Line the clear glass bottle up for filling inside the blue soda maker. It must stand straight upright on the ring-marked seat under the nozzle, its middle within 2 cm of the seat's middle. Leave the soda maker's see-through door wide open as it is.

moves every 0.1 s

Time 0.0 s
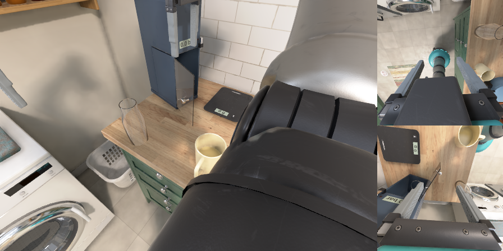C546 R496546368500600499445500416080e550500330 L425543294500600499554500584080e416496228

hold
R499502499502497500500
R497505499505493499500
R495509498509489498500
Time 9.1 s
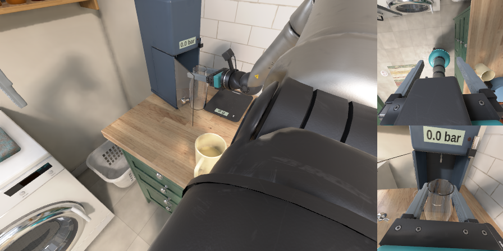C546 R505579401432521570572501569052e558507329 L425543294500600499554500584080e416496228

R500500500
R497500503
R491500509
R484500515
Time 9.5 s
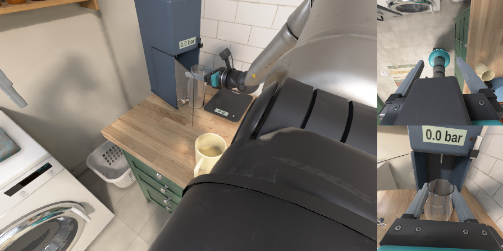C546 R502579403432521570572501569052e558508329 L425543294500600499554500584080e416496228

R478499520
R476499523
R476499525
R477499524
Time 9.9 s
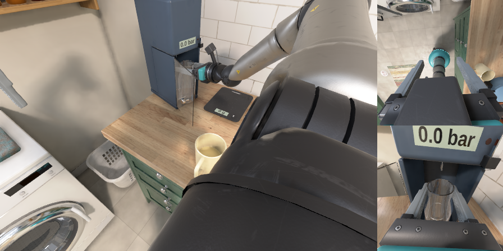C546 R493579412432521570572501569052e558517331 L425543294500600499554500584080e416496228

R478499522
R481499519
R484499517
R488499513
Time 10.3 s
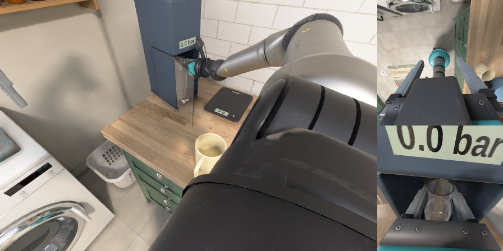C546 R483579422432521570572501569052e557528333 L425543294500600499554500584080e416496228

R491500509
R495500506
R498502503
R500504500
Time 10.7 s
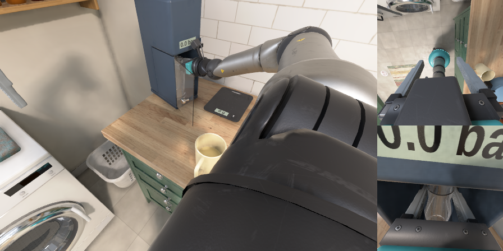C546 R481580424432521570572501569052e555533334 L425543294500600499554500584080e416496228

R500505499
R500504500
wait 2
R500500500
hold
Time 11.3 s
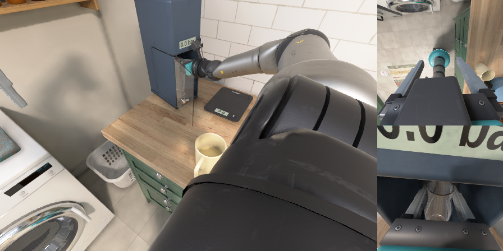C546 R481581424432521570572501569052e555534334 L425543294500600499554500584080e416496228

hold
hold
R500500500500500500520
hold
hold
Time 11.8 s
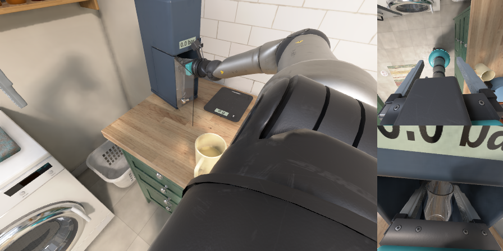C546 R481581424432521570572501569069e555534334 L425543294500600499554500584080e416496228

hold
hold
R505501494
R512502487
